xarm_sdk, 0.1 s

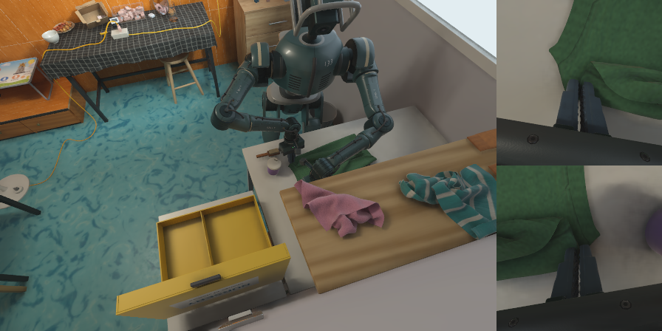R 348 -68 778, 23 10 -97, 38 -93 0, 4. L 500 -5 777, -7 -2 -100, -38 93 0, 5. Base. Camera 921 -278 1730, -50 0 -86, 4 100 -3
right.set_servo_cartesian([348.2, -67.8, 777.6, -179.9, -14.3, 22.1])
right.set_gripper_position(34)
left.set_servo_cartesian([499.9, -4.8, 777.3, 179.8, -4.2, -157.8])
left.set_gripper_position(39)
base.move(0.0, 0.0, 0.0)

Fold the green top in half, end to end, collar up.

right.set_servo_cartesian([348.4, -68.9, 775.4, -180.1, -14.1, 22.1])
right.set_gripper_position(0)
left.set_servo_cartesian([499.5, -5.1, 775.3, 179.9, -4.4, -157.9])
left.set_gripper_position(1)
